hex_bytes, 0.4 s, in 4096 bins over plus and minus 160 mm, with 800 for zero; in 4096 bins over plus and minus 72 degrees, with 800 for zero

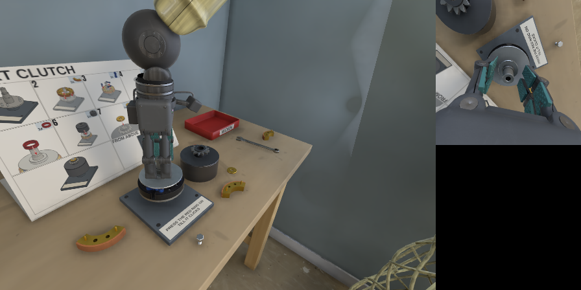R -99 261 358, 1 100 0, 13 0 -99, 53. Camera 375, 5 50 86, 100 -10 0

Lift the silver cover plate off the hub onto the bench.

7FE7F9899800800800B0E
